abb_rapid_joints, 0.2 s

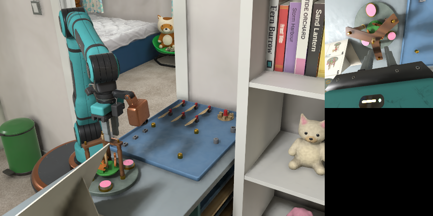R joints 38 7 93 0 81 -41, 587 -408 956, 0 0 -100, -5 100 0, 32. Camera 1265 -1148 1494, -49 76 -42, 85 52 -6
MoveAbsJ [37.7,6.6,92.5,-0.2,80.6,-40.8], vmax, fine, tool0;
g_MoveTo 31.8;

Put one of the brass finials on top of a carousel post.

MoveAbsJ [33.1,6.2,91.2,-0.2,82.4,-35.4], vmax, fine, tool0;
